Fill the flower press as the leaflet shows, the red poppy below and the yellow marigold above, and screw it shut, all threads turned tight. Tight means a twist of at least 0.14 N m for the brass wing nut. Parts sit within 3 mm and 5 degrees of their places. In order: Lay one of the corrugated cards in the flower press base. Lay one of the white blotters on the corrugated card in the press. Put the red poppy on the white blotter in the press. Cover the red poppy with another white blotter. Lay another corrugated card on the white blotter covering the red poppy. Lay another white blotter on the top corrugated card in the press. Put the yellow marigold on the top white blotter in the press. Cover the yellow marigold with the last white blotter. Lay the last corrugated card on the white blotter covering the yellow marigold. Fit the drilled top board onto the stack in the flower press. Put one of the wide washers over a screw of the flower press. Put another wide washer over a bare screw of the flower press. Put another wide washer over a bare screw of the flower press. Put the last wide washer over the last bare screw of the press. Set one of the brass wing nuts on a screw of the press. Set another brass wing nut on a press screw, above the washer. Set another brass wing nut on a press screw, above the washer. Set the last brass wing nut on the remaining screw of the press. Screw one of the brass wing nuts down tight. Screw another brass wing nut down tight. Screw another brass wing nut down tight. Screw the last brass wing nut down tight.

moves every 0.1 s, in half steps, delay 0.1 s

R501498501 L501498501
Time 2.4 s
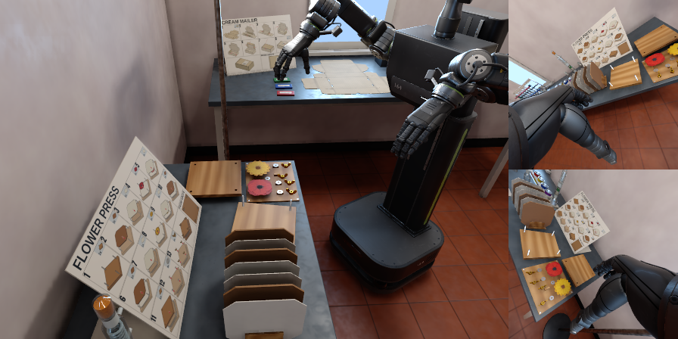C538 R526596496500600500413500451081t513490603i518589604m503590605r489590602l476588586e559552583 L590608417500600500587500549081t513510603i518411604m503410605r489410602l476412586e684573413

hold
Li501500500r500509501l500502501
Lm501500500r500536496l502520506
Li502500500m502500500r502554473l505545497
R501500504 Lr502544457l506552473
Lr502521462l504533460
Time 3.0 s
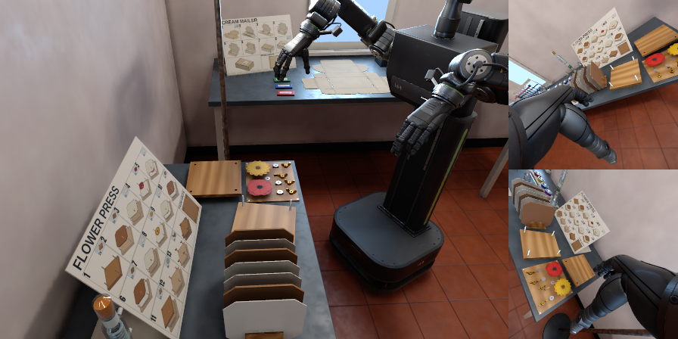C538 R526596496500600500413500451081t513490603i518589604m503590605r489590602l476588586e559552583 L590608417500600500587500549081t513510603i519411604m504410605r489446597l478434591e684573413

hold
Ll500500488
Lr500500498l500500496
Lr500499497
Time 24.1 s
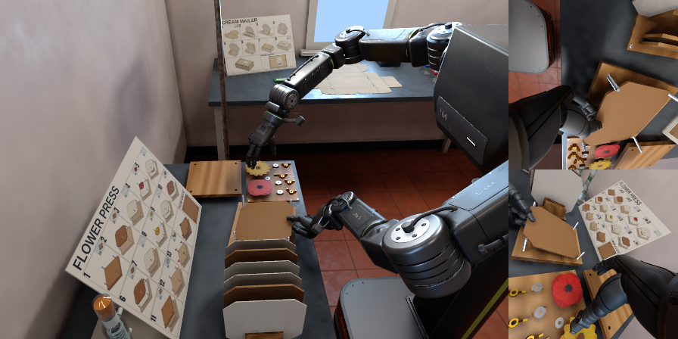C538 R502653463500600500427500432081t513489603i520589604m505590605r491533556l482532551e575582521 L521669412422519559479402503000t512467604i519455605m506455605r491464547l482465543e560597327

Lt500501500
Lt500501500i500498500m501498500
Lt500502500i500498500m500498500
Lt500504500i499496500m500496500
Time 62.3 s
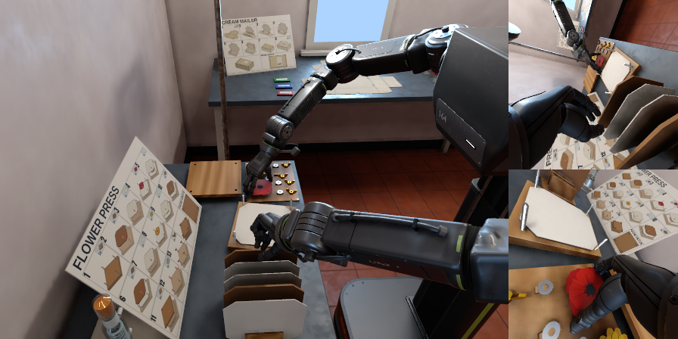C538 R500677457500600500427500432081t513489603i520589604m505589605r491533556l482532551e568594511 L500630355450587497505500400013t513473604i519448606m505448606r492466555l482467550e576559295

Rt500503501i500495501m500497500
Rt500505501i500492501m500495500
Rt500502501i500494501m500494500
Rt500499499i500500501m500494500
Rt500499500m500494500
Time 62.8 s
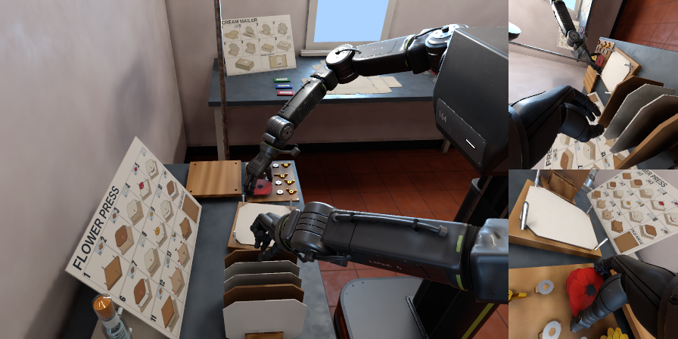C538 R500677457500600500427500432081t513490603i520584605m505585605r491533556l482532551e568594511 L500630355450587497505500400013t513473604i519448606m505448606r492466555l482467550e576559295

Rm500495500
Rm500495500
Rt500509502m501500500r500500499l501501499
Rr500501498
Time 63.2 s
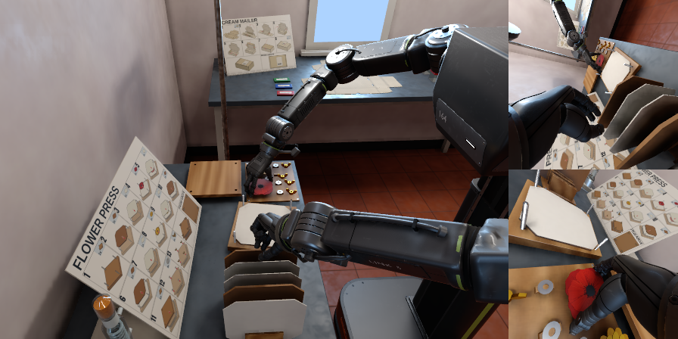C538 R500677457500600500427500432081t513488603i520586605m505579605r491533556l482532551e568594511 L500630355450587497505500400013t513473604i519448606m505448606r492466555l482467550e576559295

Rt500508502i500499500m500501500l500501498
Rt500505501l500500499
Rm500498500r500500499
hold
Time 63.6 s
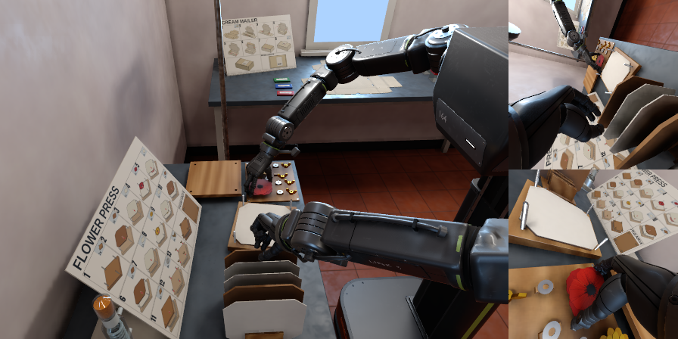C538 R500677457500600500427500432079t513492604i520587605m505582605r492534554l482533549e568594511 L500630355450587497505500400013t513473604i519448606m505448606r492466555l482467550e576559295

hold
R503494500
R503488500
R503474500
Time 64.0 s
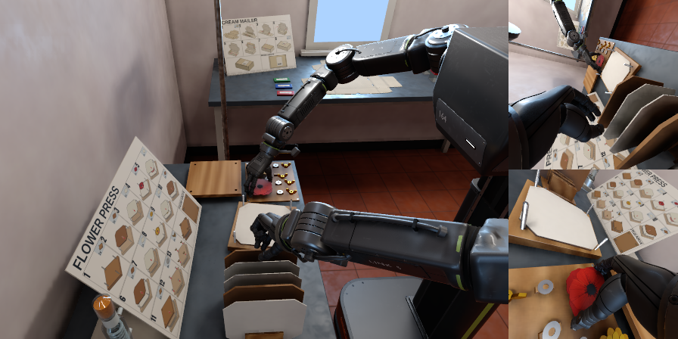C538 R500677457500600500427500432079t513493604i520587605m505581605r492534554l482533549e568594511 L500630355450587497505500400013t513473604i519448606m505448606r492466555l482467550e576559295

R503462500e498478510
R503448500
R502438496
R504434486500502500500
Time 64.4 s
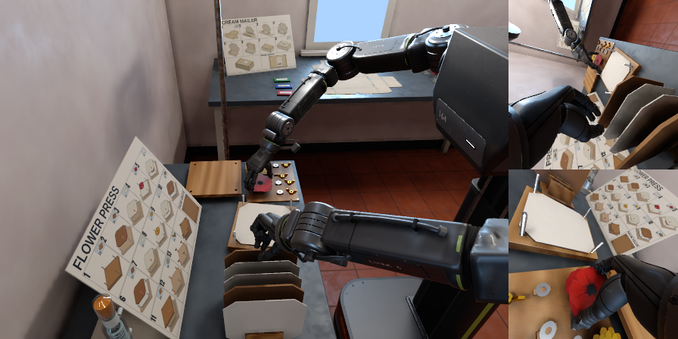C538 R500672457500600500427500432079t513493604i520587605m505581605r492534554l482533549e568591513 L500630355450587497505500400013t513473604i519448606m505448606r492466555l482467550e576559295

R504436475500504500500
R506448455500506500500
R507458438500508500500
R508472415500510500500
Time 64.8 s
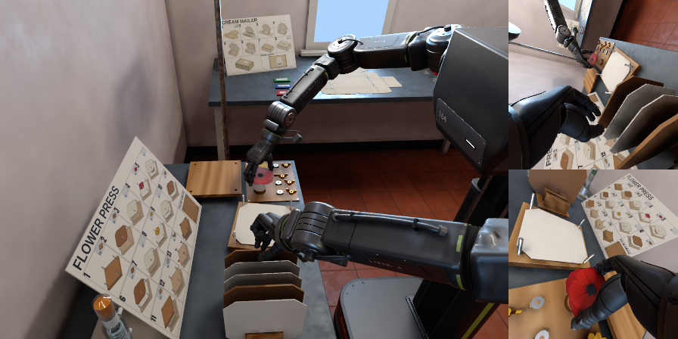C538 R500662454500600500426500433079t513493604i520587605m505581605r492534554l482533549e568587515 L500630355450587497505500400013t513473604i519448606m505448606r492466555l482467550e576559295

R508482400500512500500
R510488390499512501500
R508492386499514501500e460528437
R510494387499514501500e460530431
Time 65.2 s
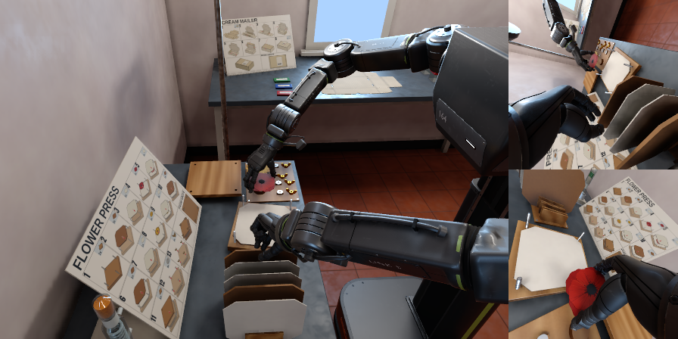C538 R501659440501600500422501438079t513493604i520587605m505581605r492534554l482533549e564590509 L500630355450587497505500400013t513473604i519448606m505448606r492466555l482467550e576559295

R511498392500514500500e460526428
R510506406501512501500
R508516421500510503500
R506526444
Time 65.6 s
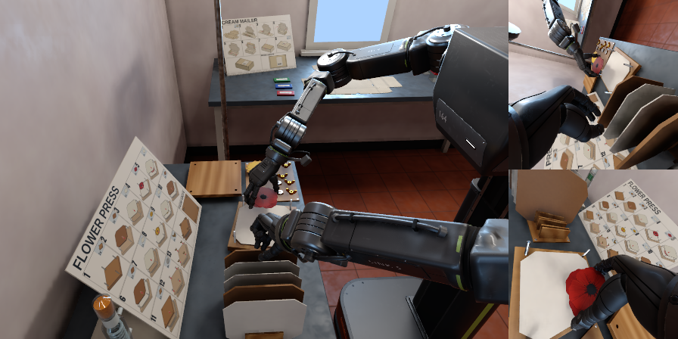C538 R502659422501600500417501444079t513493604i520587605m505581605r492534554l482533549e558594499 L500630355450587497505500400013t513473604i519448606m505448606r492466555l482467550e576559295

R505534463499504501500
R505536482
R503532492
R503522497
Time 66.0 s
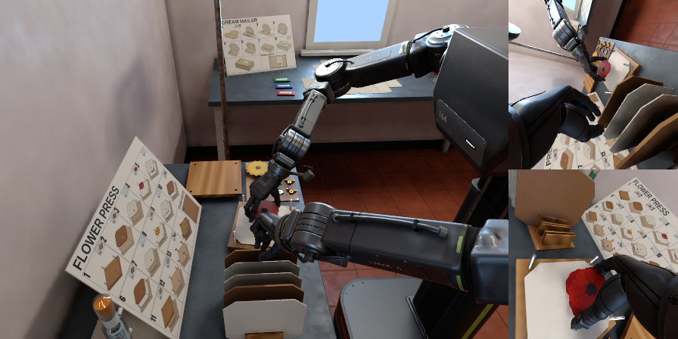C538 R503663415500600500416500446079t513493604i520587605m505581605r492534554l482533549e557599492 L500630355450587498505500400013t513473604i519448606m505448606r492466555l482467550e576559295

R503512500500500500500
hold
hold
hold
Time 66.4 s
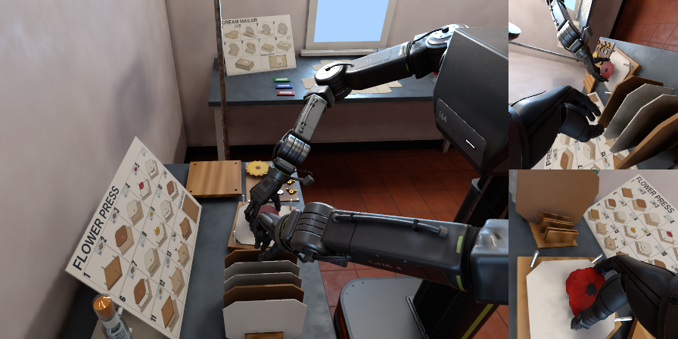C538 R503666414500600500416500446079t513493604i520587605m505581605r492534554l482533549e557600491 L500630355450587498505500400013t513473604i519448606m505448606r492466555l482467550e576559295

R501498501
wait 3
R501504501
R503510503
R501520504
R502528506t500503501
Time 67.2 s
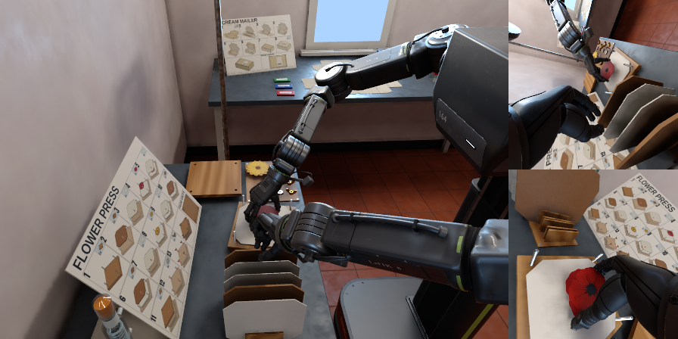C538 R503667415500600500416500446079t513493604i520587605m505581605r492534554l482533549e557600491 L500630355450587498505500400013t513473604i519448606m505448606r492466555l482467550e576559295

R503528503t500501500i500499500m500499500
R503524503t500499500i500501500m500501500
R503514500t500499500i500502500m500502500
Rt500498500i500502500m500503500
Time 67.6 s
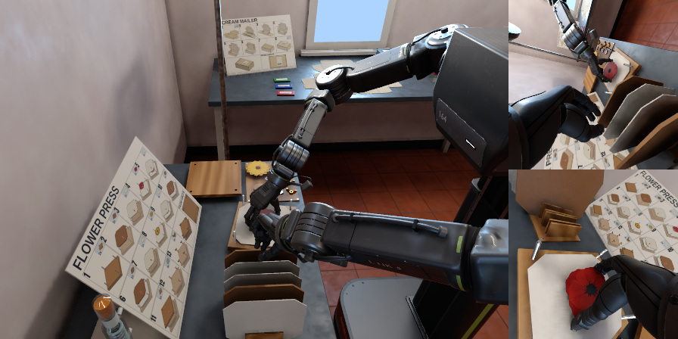C538 R503671415500600500416500446081t513491603i520589604m505582605r492534554l482533549e558602490 L500630355450587498505500400013t513473604i519448606m505448606r492466555l482467550e576559295

R496500496498500504500t500498499i500502499m500503500
R489494491494500508500t500497499m500506500
R484492488492500512500t500499500i500501500m500506500r500500501l500500501
R484494488492500512500i500499500
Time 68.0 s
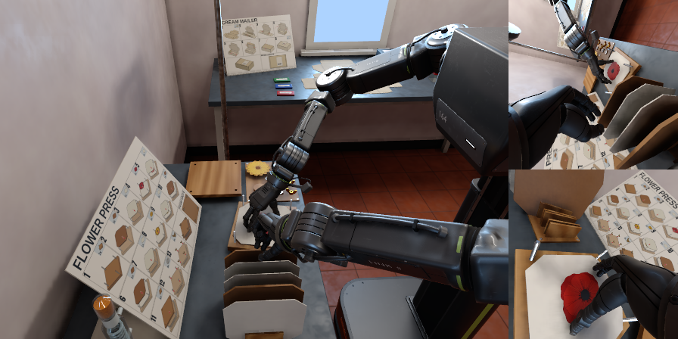C538 R502672414498600498416497446081t512488603i520591604m505587605r492534554l482533549e558603490 L500630355450587498505500400013t513473604i519448606m505448606r492466555l482467550e576559295

R488496492t500501500r500500501
R493496495497500505500r500500501
R500488500
R505476503501500499500
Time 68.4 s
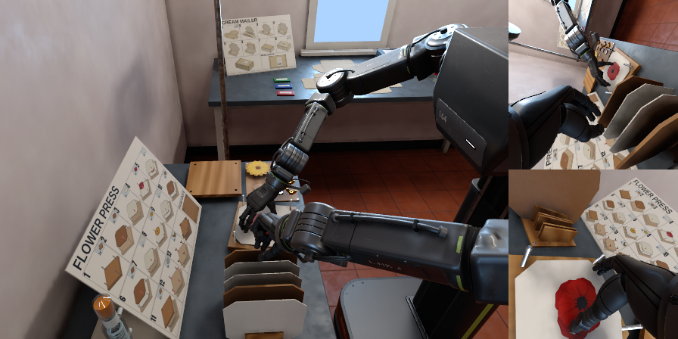C538 R499671413493600496416492446081t513489603i520589604m505590605r492534555l482533550e558605489 L500630355450587498505500400013t513473604i519448606m505448606r492466555l482467550e576559295

R512454508505500493500
R518436511506500489500e483456517
R519436512506500489500e483454517
R516446510505500490500
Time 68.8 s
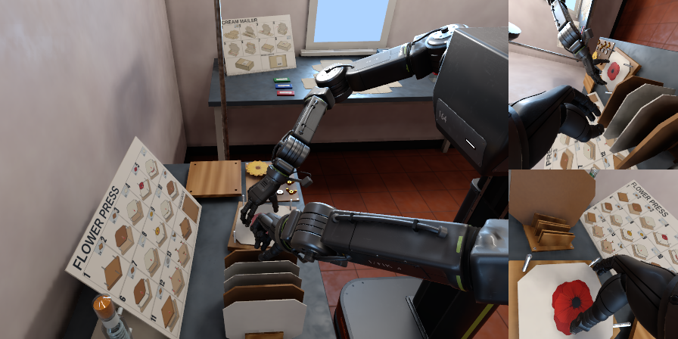C538 R501664414496600498416496446081t512489603i520589604m505590605r492534555l482533550e557601491 L500630355450587498505500400013t513473604i519448606m505448606r492466555l482467550e576559295

R512464508505500493500
hold
hold
hold
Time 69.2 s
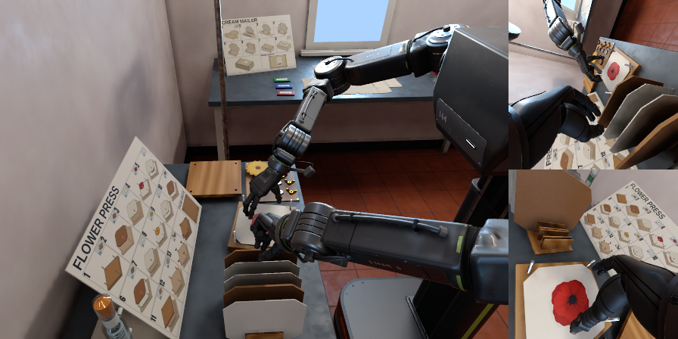C538 R503659415500600500416500446081t512489603i520589604m505590605r492534555l482533550e556596493 L500630355450587498505500400013t513473604i519448606m505448606r492466555l482467550e576559295

hold
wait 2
R496506498497508503500
R486516496497514505500
R475532493497526508500
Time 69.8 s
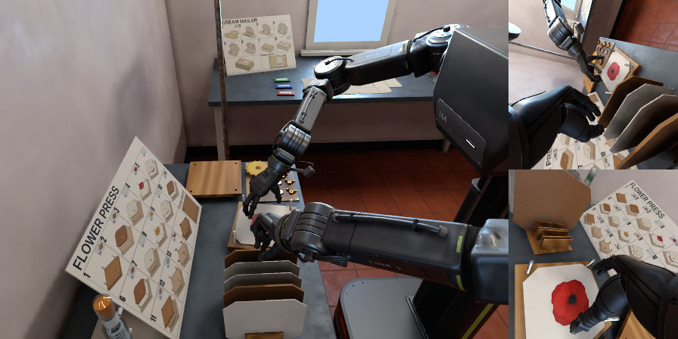C538 R502659415500600500415500448081t512489603i520589604m505590605r492534555l482533550e556596493 L500630355450587498505500400013t513473604i519448606m505448606r492466555l482467550e576559295

R467542489496534511500
R465548491495536512500
R471546491494532511500
R480540496497522508500
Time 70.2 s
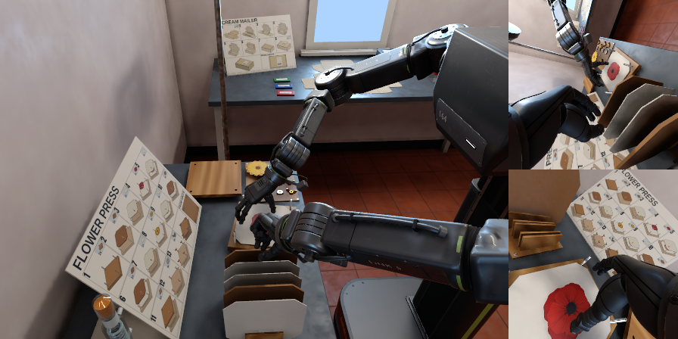C538 R497666413495600498407494463081t512489603i520589604m505590605r492534555l482533550e557602488 L500630355450587497505500400013t513473604i519448606m505448606r492466555l482467550e576559295

R492534499
R497524500500506503500
R500516500
hold
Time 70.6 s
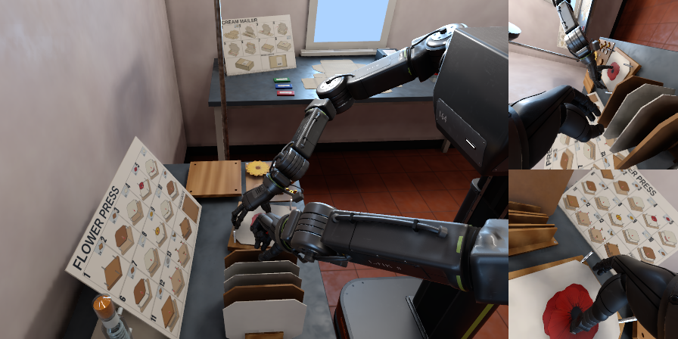C538 R495671413492600498405492470081t512489603i520589604m505590605r492534555l482533550e558607484 L500630355450587498505500400013t513473604i519448606m505448606r492466555l482467550e576559295

R499502499
R499498499
R500492500 L501498501
R508480503500492497500
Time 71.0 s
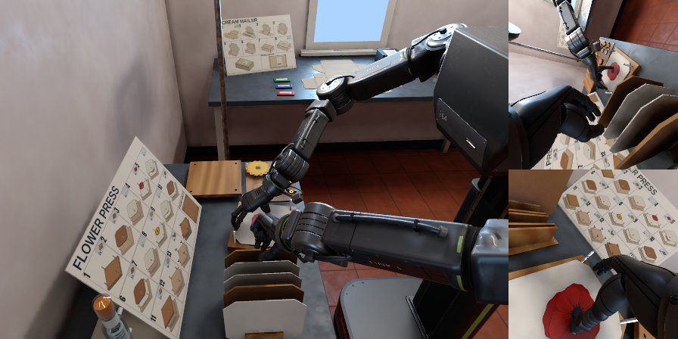C538 R495671412492600498405492470081t512489603i520589604m505590605r492534555l482533550e558608483 L500630355450587498505500400013t513473604i519448606m505448606r492466555l482467550e576559295

R519464507502482496500e490470528
R533448511503470492500e488454540
R542438514505464490500e487442549
R542442514504464489500e490446543
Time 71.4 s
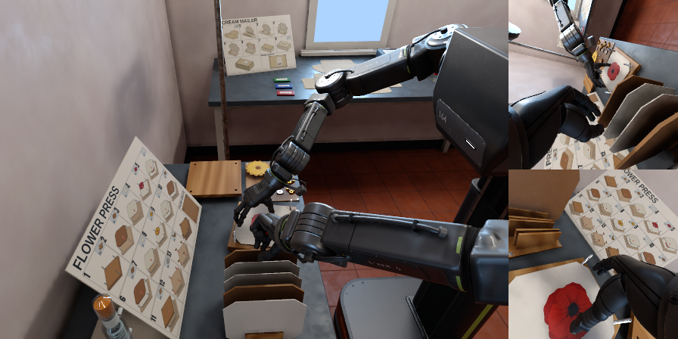C538 R498666413494600498408494461081t512489603i520589604m505590605r492534555l482533550e557604486 L500630355450587498505500400013t513473604i519448606m505448606r492466555l482467550e576559295

R535452512505470490500
R522468507
R512482505502490496500
hold
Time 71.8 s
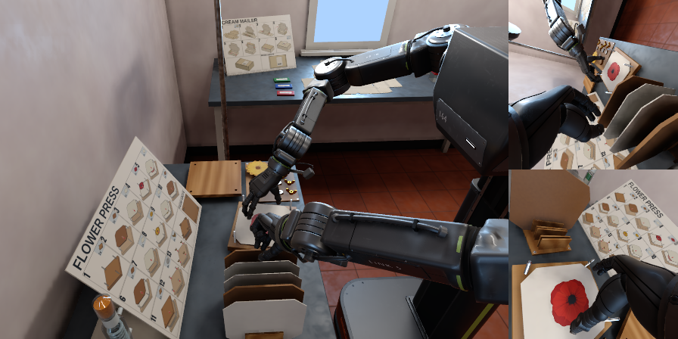C538 R502659414499600500415499447081t512489603i520589604m505590605r492534555l482533550e556597492 L500630355450587498505500400013t513473604i519448606m505448606r492466555l482467550e576559295

hold
hold
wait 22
L503512503
L504526504
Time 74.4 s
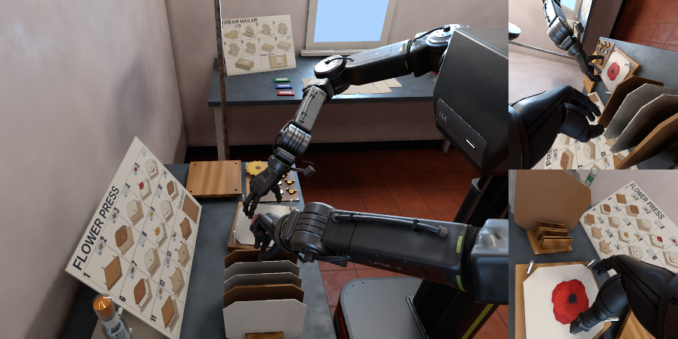C538 R503659415500600500416500446081t512489603i520589604m505590605r492534555l482533550e556596493 L500630355450587498505500400013t513473604i519448606m505448606r492466555l482467550e576559295

L504546504
L504556504t500498501i501503500m500504500
L505552503t500496501i501506500m500506500
L505538503t500496500i500506500m500506499
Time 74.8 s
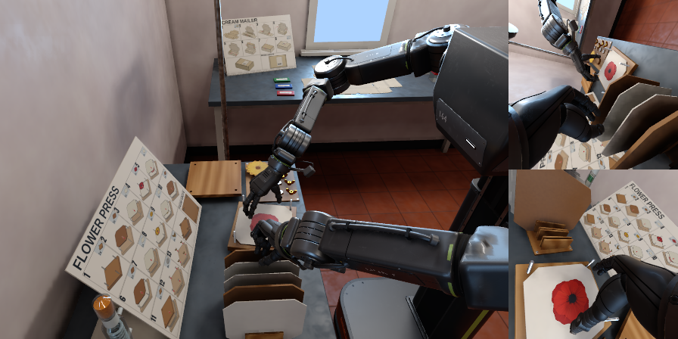C538 R503659415500600500416500446081t512489603i520589604m505590605r492534555l482533550e556596493 L500636355450587498505500400012t513473604i520449606m505449606r492466555l482467550e575562296

L504520502t500494499i500506499m500506499
Lt500494500i500506500m500505500
Lt500495500i500504500
Lt500497499i499502499m500501499
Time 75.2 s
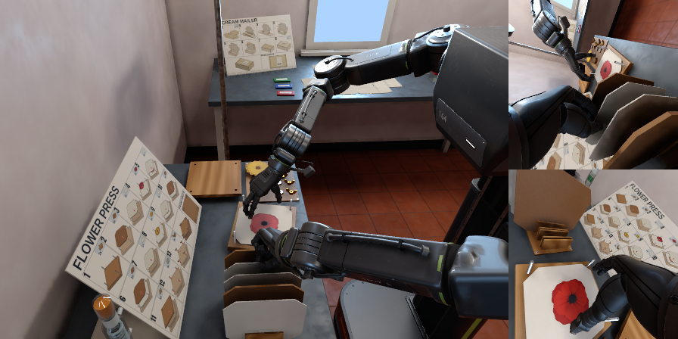C538 R503659415500600500416500446081t512489603i520589604m505590605r492534555l482533550e556596493 L501641356450587498505500400000t513468605i520456605m505456605r492466555l482467550e574565296

L501502501500498500500t501489495i498505497m500504496r500500498l500500498
Lt502481491i497508495m500508494
Lt503480490i498508495r500500497l501500498
L503498500t503479491i497510495m499509496l501499498
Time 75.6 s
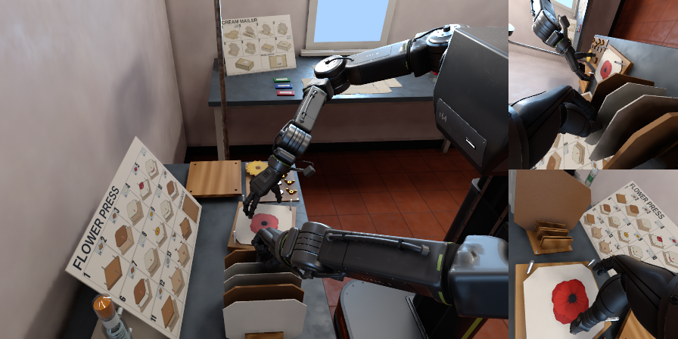C538 R503659415500600500416500446081t512489603i520589604m505590605r492534555l482533550e556596493 L501641356450587497505500400000t512467604i520457606m505457604r492466554l482467549e574565297

L503498500r500500498
Lr500500498l500500498
R502498511 L503492500r500500498l500500498
R501498528500498500500 L501482501
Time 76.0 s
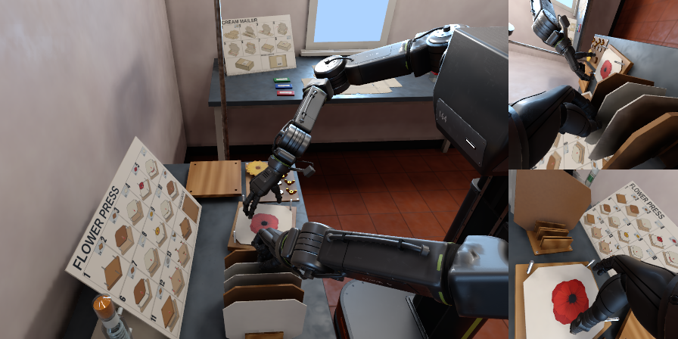C538 R503659415500600500416500446081t512489603i520589604m505590605r492534555l482533550e556596493 L501641356450587497505500400000t513466604i518457605m507457605r492466551l482466546e574565296

R501496558500496500500 L501462501m498510495r500500498l500500498
R500494591500494500500 L503438503e507464496
R500492615500492500500 L504414502e513450494
R499492629500490500500 L503390503r500499498l500499499e520448490
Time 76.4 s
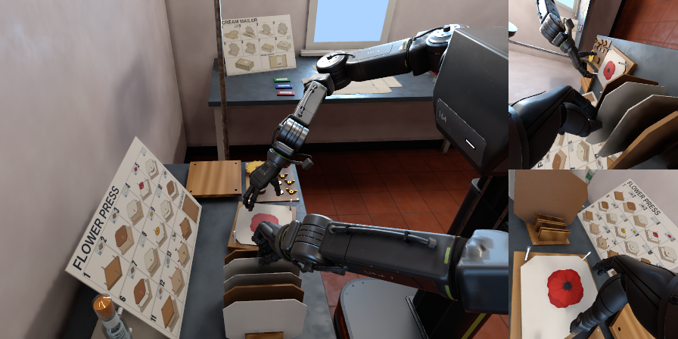C538 R503658424500600500417500445081t512489603i520589604m505590605r492534555l482533550e558594498 L501635355450587497505500400000t513466604i518457605m507458605r492466549l482466544e575562296

R499492632500490500500 L503374503
R499492635500490500500 L503366500
R499492635500492500500 L504364502499502501500
R497490636500492500500 L504370504497504503500
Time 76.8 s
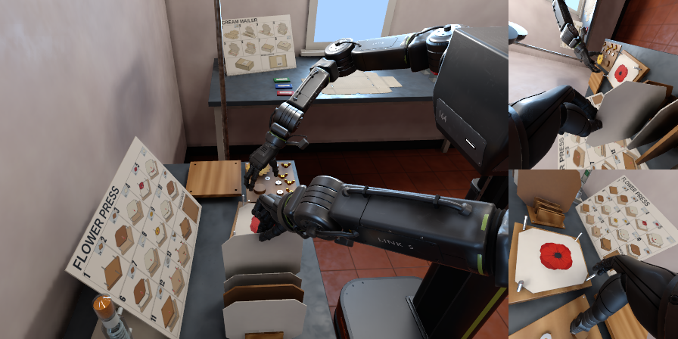C538 R502657445500600500420500440081t512489603i520589604m505590605r492534555l482533550e566589511 L501616356450587497505500400000t513466604i518457605m507458605r492465548l482465543e579554294

R497490636500492500500 L509390513495508507500i499510496r499499499
R499490635500490500500 L513418526491514511500e502464509
R498492633500490500500 L519454542483524517500e495470512
R498492633500490500500 L526492560476534527500i498509496m497510494e485474519
